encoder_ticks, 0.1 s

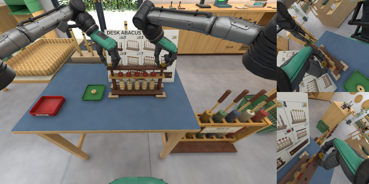R joints 110 14 -99 68 73 -112 125, 601 -115 191, -1 0 -100, 22 -97 0, 26, tips 15 26 124, 24 67 125, 7 67 125, -10 40 66, -21 39 59. L joints 101 28 -83 51 122 -92 -81, 596 135 192, 0 1 -100, 30 95 1, 23, tips 15 -26 124, 24 -64 126, 6 -65 126, -10 -40 66, -22 -39 59. Torso joints 207. Base. Camera 159 0 474, 68 0 -74, 0 -100 0
3302,2203,926,2819,2875,777,3468,26,15,26,124,24,67,125,7,67,125,-10,40,66,-21,39,59,3196,2361,1108,2626,3440,998,1123,23,15,-26,124,24,-64,126,6,-65,126,-10,-40,66,-22,-39,59,207,0,0,2048

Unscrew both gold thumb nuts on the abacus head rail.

3302,2206,926,2825,2872,781,3461,19,15,29,124,24,62,125,7,63,125,-10,40,66,-21,39,59,3195,2364,1109,2630,3439,1003,1132,19,15,-31,124,23,-64,125,6,-65,125,-10,-40,65,-21,-39,60,207,0,0,2048
